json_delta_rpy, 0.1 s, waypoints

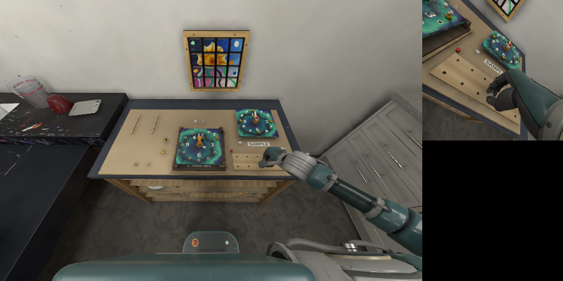R 425 -263 861, 1 0 -100, 100 -1 1, 3, tips 15 38 124, 23 56 125, 6 57 125, -10 42 56, -22 41 51. Base. Head 0 54. Camera 125 -5 1455, 59 0 -81, 0 -100 0

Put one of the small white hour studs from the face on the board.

{"arm": {"position": {"x": 1.2, "y": -30.4, "z": 0.5}, "rotation": {"roll": 0.4, "pitch": 0.4, "yaw": 0.5}, "grip": 0.00, "thumb": {"thumb_x": 1.7, "thumb_y": 14.7, "thumb_z": -5.0}, "index": {"index_x": -1.1, "index_y": -6.5, "index_z": -2.0}, "middle": {"middle_x": -0.3, "middle_y": -6.8, "middle_z": -3.5}, "ring": {"ring_x": 0.9, "ring_y": -0.8, "ring_z": 0.7}, "little": {"little_x": 0.7, "little_y": -0.4, "little_z": 0.1}}, "base": {"forward": 0.8, "left": 0.5, "turn_left": 0.0}}
